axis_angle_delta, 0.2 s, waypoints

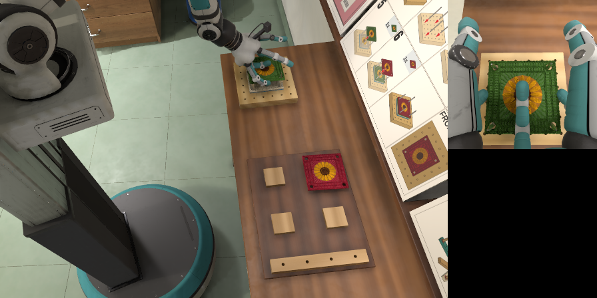R 637 145 895, 66 -19 -73, -73 -39 -56, 93, tips 0 -94 146, 86 -28 147, 38 51 146, 3 -4 135, -61 -20 146. Camera 242 -611 1755, 14 51 -85, 93 -37 -6

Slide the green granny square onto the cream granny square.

position: 0.0 0.0 -3.3; rotation: 0.65 -0.75 -0.13 0.1; gripper: 7.7; thumb: 0.0 0.0 0.0; index: -0.1 0.0 0.0; middle: -1.4 -1.2 -0.1; ring: 0.0 0.0 0.0; little: 1.6 1.0 -0.1
